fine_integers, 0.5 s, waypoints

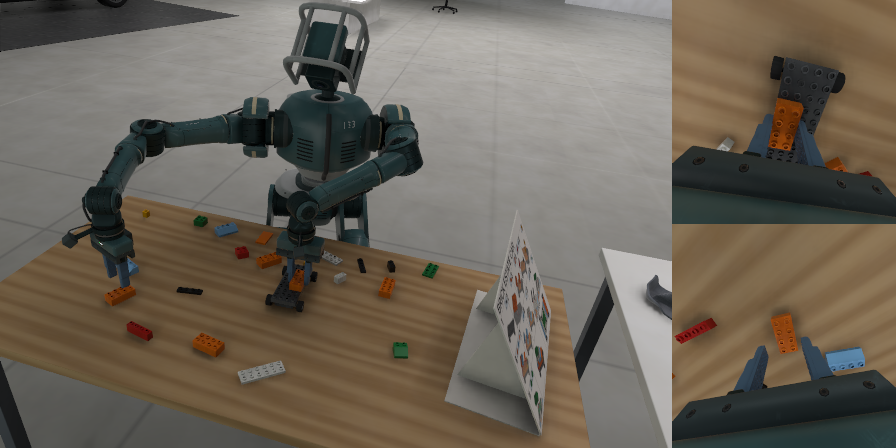R 512 -514 64, 0 2 -100, -69 -72 -2, 47. L 485 -78 49, 0 0 -100, -30 -95 0, 31. Base. Camera 1531 -118 828, -86 10 -50, 7 99 7
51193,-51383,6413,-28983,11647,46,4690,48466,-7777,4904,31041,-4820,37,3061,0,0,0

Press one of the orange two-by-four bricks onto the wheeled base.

51360,-51389,6270,-29043,11613,191,4690,48466,-7777,4904,31087,-4934,-166,4578,-27,-5,-2
